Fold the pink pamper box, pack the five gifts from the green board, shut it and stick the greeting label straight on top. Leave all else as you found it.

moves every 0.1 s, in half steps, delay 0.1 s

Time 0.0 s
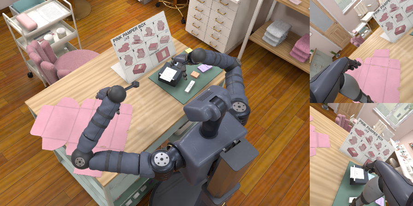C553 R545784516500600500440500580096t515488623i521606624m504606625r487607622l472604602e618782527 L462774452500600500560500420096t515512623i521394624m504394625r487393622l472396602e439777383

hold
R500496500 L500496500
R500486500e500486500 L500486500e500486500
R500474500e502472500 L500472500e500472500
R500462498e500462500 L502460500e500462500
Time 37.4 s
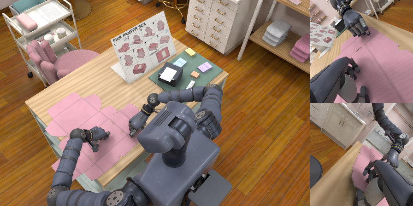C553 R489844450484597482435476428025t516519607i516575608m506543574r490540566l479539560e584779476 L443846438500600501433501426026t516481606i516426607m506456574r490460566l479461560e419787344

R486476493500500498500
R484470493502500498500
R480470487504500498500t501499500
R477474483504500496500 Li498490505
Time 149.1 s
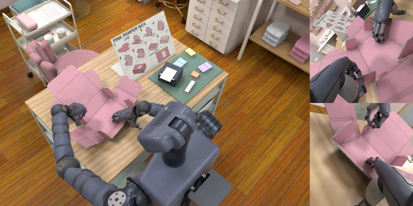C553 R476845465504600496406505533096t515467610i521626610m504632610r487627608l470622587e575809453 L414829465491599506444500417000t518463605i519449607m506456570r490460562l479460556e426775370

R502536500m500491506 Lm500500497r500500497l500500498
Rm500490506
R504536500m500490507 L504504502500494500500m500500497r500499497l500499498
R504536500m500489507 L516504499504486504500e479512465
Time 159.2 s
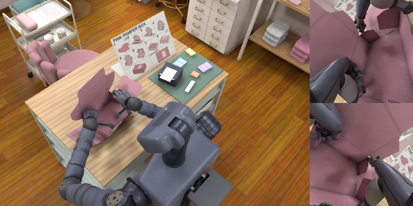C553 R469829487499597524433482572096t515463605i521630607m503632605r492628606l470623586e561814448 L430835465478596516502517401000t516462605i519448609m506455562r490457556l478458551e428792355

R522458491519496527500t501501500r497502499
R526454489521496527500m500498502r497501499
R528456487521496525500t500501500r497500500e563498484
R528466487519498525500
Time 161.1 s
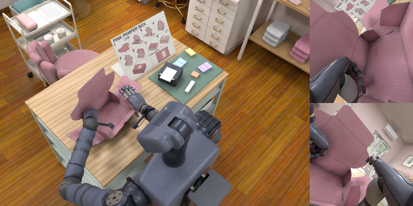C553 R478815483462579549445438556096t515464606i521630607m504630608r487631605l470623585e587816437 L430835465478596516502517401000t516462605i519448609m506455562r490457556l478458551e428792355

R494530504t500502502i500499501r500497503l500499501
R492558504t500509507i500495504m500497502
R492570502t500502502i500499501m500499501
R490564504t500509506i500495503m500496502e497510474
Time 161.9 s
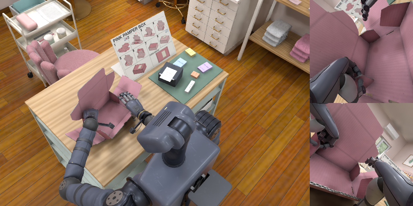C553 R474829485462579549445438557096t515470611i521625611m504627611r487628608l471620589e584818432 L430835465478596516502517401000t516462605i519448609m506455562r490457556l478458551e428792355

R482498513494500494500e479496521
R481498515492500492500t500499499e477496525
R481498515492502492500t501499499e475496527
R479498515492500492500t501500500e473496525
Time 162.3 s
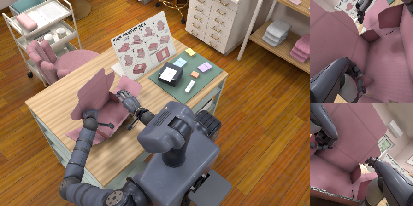C553 R471828486466582545443443559096t514466609i521626610m504627611r487628608l471620589e580818436 L430835465478596516502517401000t516462605i519448609m506455562r490457556l478458551e428792355

R479500515492500492500e473496523
R479500515492500492500t502501501
R477502515492500492500t502501501
R477502517492500492500
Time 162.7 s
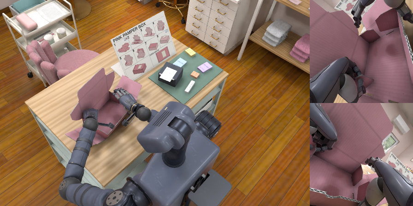C553 R467827489471587540440450562096t514466609i521626610m504627611r487628608l471621589e574816441 L430835465478596516502517401000t516462605i519448609m506455562r490457556l478458551e428792355

R479504515492500492500t502502501
R478506513492502492500
R486512509494502494500
R496520504496500496500
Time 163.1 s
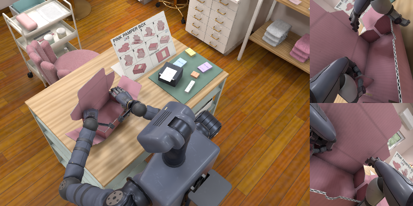C553 R463828490476591535437458565096t515466609i521626610m504627611r487628608l471621589e567815445 L430835465478596516502517401000t516462605i519448609m506455562r490457556l478458551e428792355

R500526502494500496500
R502528502494500494500
R504526506492500490500t501502501
R506526508487502486500
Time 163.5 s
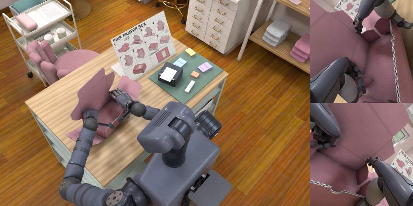C553 R464832490479593531435463567096t516467609i521626610m504627611r487628608l471621589e567815445 L430835465478596516502517401000t516462605i519448609m506455562r490457556l478458551e428792355

R504524506481502483500
R502524504477500481500
R502522502479500477500t500501501
R502522500481500475500r501499501
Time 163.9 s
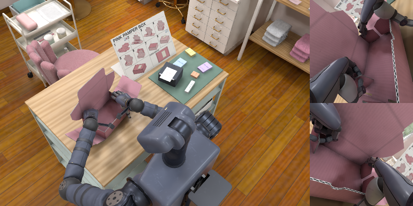C553 R466835489492598518432481571096t516467610i521626610m504627611r487628607l470621588e564813448 L430835465478596516502517401000t516462605i519448609m506454562r490457556l478458551e428792355

R504520502483500473500 L498534500
R504518502487500470500t500501501r502498501
R502518500493500474500
R500516500497498478500r504497502
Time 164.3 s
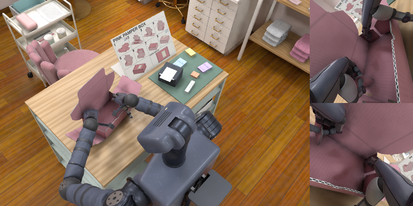C553 R468837488512599508431502573096t516467610i521626610m505627611r485629607l470621588e556811452 L430835465478596516502517401000t516462605i519448609m506454562r490457556l478458551e428792355

R500514500499498482500r505496502
R498512500502498488500m499499501
Rm498499501r506495503
Rr507495503
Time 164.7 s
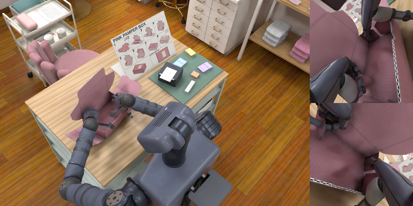C553 R469837488520597510431506573096t515468610i521626610m506627611r484628606l470621588e553810453 L430835465478596516502517401000t516462605i519448609m506454562r490457556l478458551e428792355

Rm497499501
Rm496498501r508495503
hold
R496518500r509495504l500501499
R496520500m495498501
R498522498r510494504
R498524498m494499501
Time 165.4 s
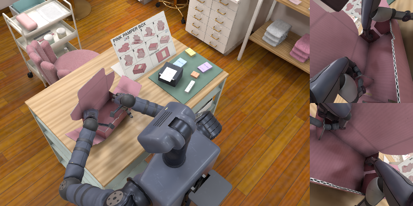C553 R469838488519598511431505573096t515467610i521626610m506627611r485629607l470622587e553810453 L430835465478596516502517401000t516462605i519448609m506454562r490457556l478458551e428792355

R498524500r511493504
R498526500t501500500r511492504
R498526498496498492500m493499501r512492504
hold
Rt501501501r512492504 L498536502
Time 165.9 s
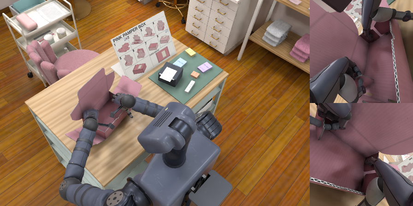C553 R469838488519598511432505573096t515466609i521626610m506626612r485628607l470622587e553810453 L430835465478596516502517401000t516462605i519448609m506454562r490457556l478458551e428792355

Rt501502501m492499501r513492504
Rr513491504
Rt502502501r514491504
Rm491499500 L498534502
R498518500496498494500 L496520502498500498500
R498510500498500498500t502502502m490499500r515491503 L494506502498500500500
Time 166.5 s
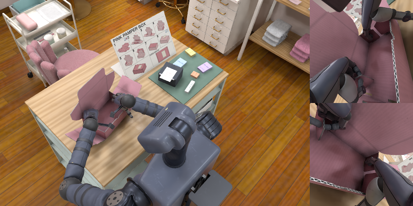C553 R469838488518598511432505573096t515467609i521626610m506626612r486627608l470622587e553810453 L430835465478596516502517401000t516462605i519448609m506454562r490457556l478458551e428792355

R497510486500502496500 L490504490498504500500
R497510468500504496500t501502502m489500500 L487504478500506500500
R496510456500506496500m488501500 L487504468500506500500
R496510454500506494500m487501499r512495502 L489504466500506500500
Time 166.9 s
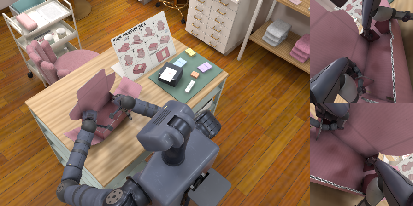C553 R468838484517598510433504574096t515468611i521626610m507625612r488625608l470622587e553811451 L429835462478596516499517401000t516462605i519449609m506455562r490457556l478458551e426792352

R496510458500506494500t501501500 L491504468500506500500
R496510458500506494500m486502498r512496502 L491504470498506500500
R496510458500506494500r512496502 L491504470498506500500
R496510456500506496500t501501500m485501499 L491504468500506498500
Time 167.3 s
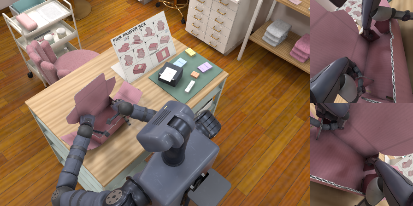C553 R467838476518598509437505577096t515467610i521626610m507626612r488627608l470622587e551813447 L427835455478596517495517402000t516462606i519449609m506455563r490457556l478458551e423792345

R496510456500506496500m484501499 L491504468500506498500
R496510456500506494500 L491504468500506500500
R496510456500506494500m483501498r511494502 L491504468498506500500
R496510456502506494500 L493504468498506500500
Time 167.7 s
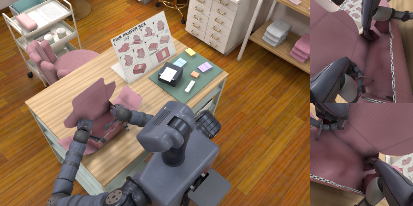C553 R467837467518598508440505580096t515467609i521626610m507626612r488628608l470622587e549815443 L425835448479596519490517402000t516462606i519449609m506455563r490457556l478458551e420791337

R496510456502506494500m483500498 L493504468500506500500
R496510456500506494500t502501501m483500498r512493503 L491504468500504498500
R496510456500506494500t502500501m482500498 L491504468500504498500
R496510458502506496500 L493504468500506500500e487484470
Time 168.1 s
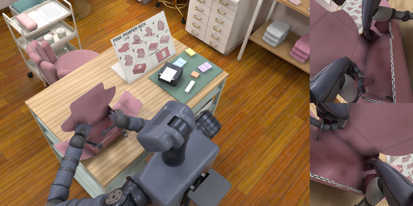C553 R466838457519598507444505583096t515467609i521626610m506627611r487627607l470622587e546817437 L423835440481596520485517403000t515462606i519449609m506455563r490457556l478458551e417788329

R496510458502506496500t502500500 L491504468498506500500e487482470
R496510458500508494500m482500498 L491504470498504500500
R497508466r513493503 L493504476500504500500
R497510476500504494500m481500498 L495504484
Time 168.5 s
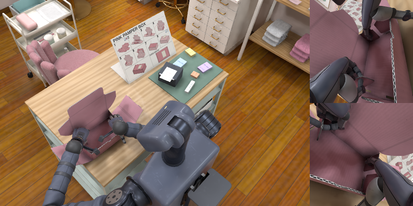C553 R465838449519598506447505585096t515466609i521626610m505627611r487627607l470622587e544819433 L422835435481596520481516403000t515462606i519449609m506455563r490457556l478458551e415786324

L498504492
R500510494
Rm481499499r514493503
hold
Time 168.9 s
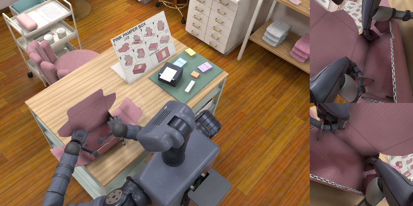C553 R465838447519598506448505585096t515466609i521626610m505627611r486628607l470622587e543819432 L422835433481596520481517403000t515462606i519449609m506455563r490457556l478458551e415785322

hold
R502516498r515492503
R502520498
R502522498m481499499
R502522498t502502501m480499499
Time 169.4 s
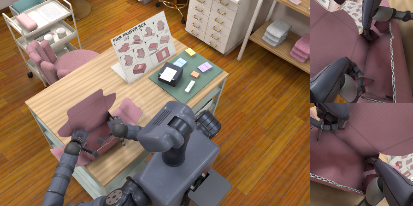C553 R465838447518598507448504585096t515466609i521626610m505627611r486628607l470622587e543819431 L422835433481596520481517403000t515462606i519448609m506455563r490457556l478458551e415785322

R502522498
R502524498r516491503
hold
Rt500501501i500499500m494500500r506491506l501496505
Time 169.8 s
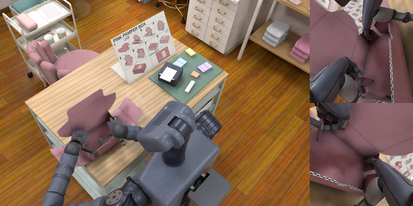C553 R464838447517598508448502585096t515466609i521626610m504627611r486628607l470622587e544819431 L422835433481596520481517403000t515462606i519448609m506455563r490457556l478458551e415785322

Rt500504503i500497502m498499501r503493506
Rt500507505i500496502m499498501r502494505
Rm499497502 Lt505479485i505520482
R500516500t501504502i500499500 L498504502t502490494i502510493
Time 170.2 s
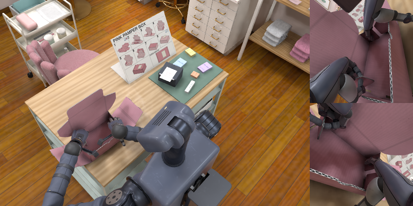C553 R465839447519598507448503586096t514469611i521622612m505627611r484625610l471618592e544819431 L422835433481596520481517403000t515462606i519448609m506455563r490457556l478458551e415785322

R500518500498500494500t501501501i500501500m499499501 L496506502500500500500t500501500i500500501
R500520500t501500499i500502499 Lt500502500i500498500
L494506502t500503500i499497501
R500520502t501499499i500501499 Lt500505500i499496500
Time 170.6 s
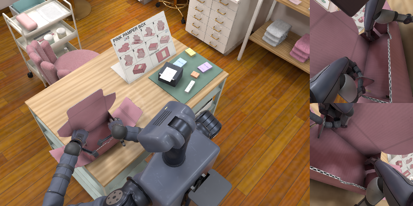C553 R465840447520598507449504586096t514469610i521623612m506626611r484624610l471618592e543819431 L422835433481596521480517403000t515462605i519447610m506455563r490457556l478458551e415785322

R500520502 Lt501511500i498489499m500500502r500501502l500501501
R500520502t502503502i500500501 Lt501519501i498484498m500501509r500502506l501502505
R500522502 L496506502t502520501m500501508r500501505l500501504
L496486498t503517501m500500505r500501503l501502504
